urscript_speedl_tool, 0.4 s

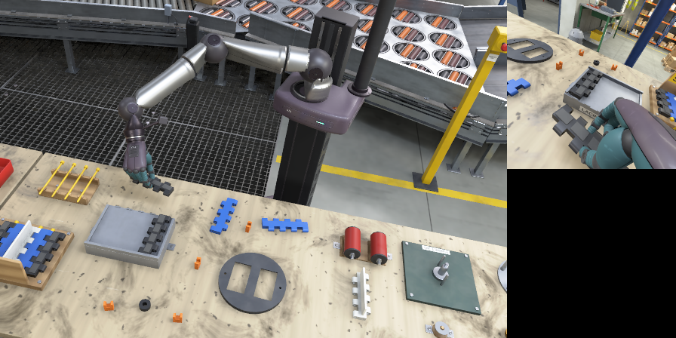R -214 1077 1046, 33 94 -2, -8 0 -100, 11, tips 15 28 124, 15 64 125, 6 45 64, -10 42 57, -22 41 52. Base. Camera 1163, 8 68 73, 99 -11 0

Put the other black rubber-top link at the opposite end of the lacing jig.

speedl(in_tool([-0.049, 0.124, -0.032, -0.33, -0.02, 0.90]), a=5)
rq_move(255)
set_thumb([0.003, 0.006, -0.001])
set_index([0.002, -0.006, -0.001])
set_middle([0.000, 0.000, 0.000])
set_ring([0.000, 0.000, 0.000])
set_little([0.000, 0.000, 0.000])
set_base([0.000, 0.000, 0.000])
